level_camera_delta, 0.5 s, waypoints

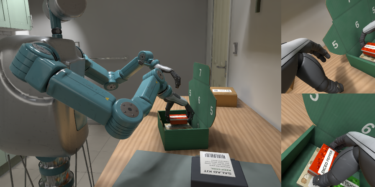R 152 315 900, 0 98 21, 100 0 -1, 70, tips 15 6 124, 21 90 125, 4 91 125. L 138 210 1092, 12 93 -34, -91 24 34, 70, tips 15 -5 125, 21 -89 125, 4 -89 125. Base. Camera 1230, -1 21 98, 100 4 0

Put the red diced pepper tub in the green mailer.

R500516500500500500504t500498500i500503500m500503500 L500500500500500500499t500500500i500500500m500500500 B500500500
